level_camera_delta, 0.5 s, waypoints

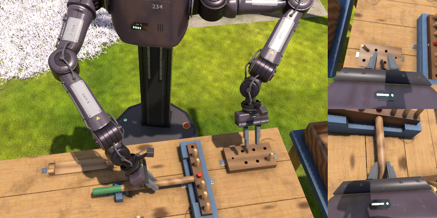R -18 1208 567, 57 81 -14, 14 -26 -96, 23. L 340 1142 705, 11 80 -58, -98 0 -18, 30. Camera 1250, 1 80 60, 100 -1 0

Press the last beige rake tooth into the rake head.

R502500501500500500477 L574512500499500499500
